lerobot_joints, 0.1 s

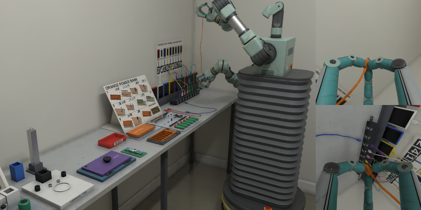R joints 44 6 -60 117 66 -165 147, 525 -36 185, 75 -19 -64, 59 -25 77, 17, tips 0 -16 133, 14 8 133, -15 8 133. L joints 139 4 -115 111 61 -119 -21, 557 -32 702, 91 0 42, -42 0 91, 9, tips 0 6 132, 14 -8 133, -14 -8 132. Torso joints 385. Base. Camera -401 1960 679, 52 -80 -29, -84 -54 0
{"right_j1.pos": 43.6, "right_j2.pos": 5.7, "right_j3.pos": -60.5, "right_j4.pos": 116.8, "right_j5.pos": 66.1, "right_j6.pos": -164.9, "right_j7.pos": 147.3, "right_grip.pos": 12, "right_thumb_x.pos": 0.0, "right_thumb_y.pos": -16.2, "right_thumb_z.pos": 132.7, "right_index_x.pos": 14.4, "right_index_y.pos": 8.4, "right_index_z.pos": 132.5, "right_middle_x.pos": -14.7, "right_middle_y.pos": 8.3, "right_middle_z.pos": 132.7, "left_j1.pos": 139.3, "left_j2.pos": 4.5, "left_j3.pos": -114.5, "left_j4.pos": 111.4, "left_j5.pos": 60.7, "left_j6.pos": -119.4, "left_j7.pos": -20.9, "left_grip.pos": 7, "left_thumb_x.pos": 0.0, "left_thumb_y.pos": 5.9, "left_thumb_z.pos": 131.8, "left_index_x.pos": 13.9, "left_index_y.pos": -8.0, "left_index_z.pos": 132.5, "left_middle_x.pos": -14.0, "left_middle_y.pos": -8.1, "left_middle_z.pos": 132.4, "t1.pos": 384.5, "forward.pos": 0.0, "left.pos": 0.0, "turn_left.pos": 0.0}

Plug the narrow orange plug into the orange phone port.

{"right_j1.pos": 43.1, "right_j2.pos": 5.3, "right_j3.pos": -59.4, "right_j4.pos": 116.7, "right_j5.pos": 64.6, "right_j6.pos": -164.1, "right_j7.pos": 145.2, "right_grip.pos": 12, "right_thumb_x.pos": 0.0, "right_thumb_y.pos": -16.7, "right_thumb_z.pos": 132.7, "right_index_x.pos": 14.7, "right_index_y.pos": 8.2, "right_index_z.pos": 132.9, "right_middle_x.pos": -14.6, "right_middle_y.pos": 8.6, "right_middle_z.pos": 132.8, "left_j1.pos": 139.3, "left_j2.pos": 4.5, "left_j3.pos": -114.5, "left_j4.pos": 111.4, "left_j5.pos": 60.7, "left_j6.pos": -119.3, "left_j7.pos": -21.0, "left_grip.pos": 0, "left_thumb_x.pos": 0.0, "left_thumb_y.pos": -2.6, "left_thumb_z.pos": 125.8, "left_index_x.pos": -13.6, "left_index_y.pos": 1.6, "left_index_z.pos": 107.1, "left_middle_x.pos": 12.0, "left_middle_y.pos": 1.0, "left_middle_z.pos": 108.4, "t1.pos": 384.0, "forward.pos": 0.0, "left.pos": 0.0, "turn_left.pos": 0.0}
